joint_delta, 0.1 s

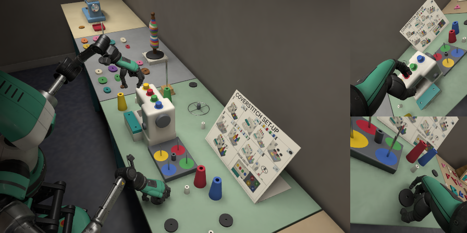R joints 98 48 -79 110 50 -76 63, 613 -130 9, 1 0 -100, 100 1 1, 42, tips 15 8 118, 15 86 119, 7 43 74, -10 40 66, -21 39 60. L joints 142 59 -78 97 88 -97 38, 557 264 317, -1 0 -100, -100 0 1, 39, tips 15 -20 125, 24 -73 126, 6 -74 126, -10 -40 66, -21 -39 60. Torso joints 90. Base. Camera 587 -825 1008, 12 77 -63, 99 -15 0

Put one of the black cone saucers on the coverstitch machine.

R498500498500496502501499t500501498i500498496m500500500r500500500l500500500 L500499500498500500499500t500500500i500500500m500500500l500500500 B500500500
